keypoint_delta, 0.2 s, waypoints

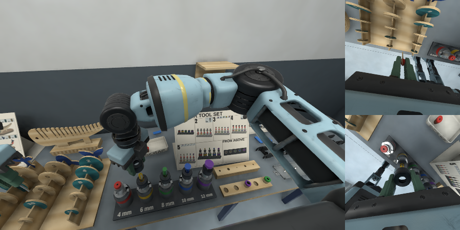R -116 354 213, 0 100 0, 40 0 92, 41. L -436 330 149, -1 100 0, 99 1 17, 10. Base. Head -10 36. Camera 605, 0 58 81, 100 0 0

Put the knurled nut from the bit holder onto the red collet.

R423535482507500508491500494 L500500500490499498511500502 B500500500
